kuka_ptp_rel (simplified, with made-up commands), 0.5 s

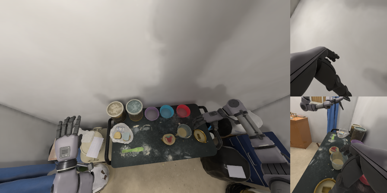R joints 1 57 90 101 -100 -59, 323 -449 166, -41 15 -90, 31 95 2, 96, tips 15 -24 117, 27 117 117, 5 118 118, -17 118 115, -41 108 99. L joints -32 12 139 -35 -14 29, 405 291 365, 86 16 -49, -51 20 -84, 96, tips 15 12 123, 26 -105 124, 5 -106 125, -16 -106 122, -40 -102 103. Torso joints 553. Base. Head -10 58. Camera 228 -12 852, 52 -9 -85, -17 -99 0

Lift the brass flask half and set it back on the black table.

R: PTP_REL {A1 -4.35, A2 2.33, A3 6.28, A4 -2.91, A5 0.72, A6 -17.42}
L: PTP_REL {A1 0.05, A2 -0.03, A3 0.10, A4 0.55, A5 -0.11, A6 -0.59}
